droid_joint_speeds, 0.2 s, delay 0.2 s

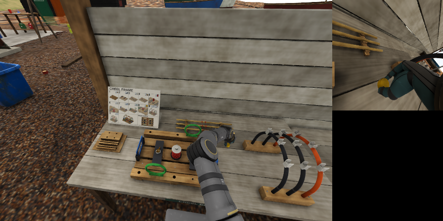R joints -24 79 -57 74 47 28 31, 610 -164 65, 0 0 -100, 54 -84 0, 11, tips 13 22 104, 12 55 105, 6 37 55. Torso joints 574. Base. Camera 24 170 815, 75 10 -65, 13 -99 0

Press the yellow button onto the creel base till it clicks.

[-0.85, -0.38, -0.31, 0.94, -0.09, -0.02, 0.21, 1.00, 0.000, 0.000, 0.000, 0.000, 0.000, 0.000, 0.000, 0.003, -0.005, 0.000, 0.000, 0.000, 0.00]
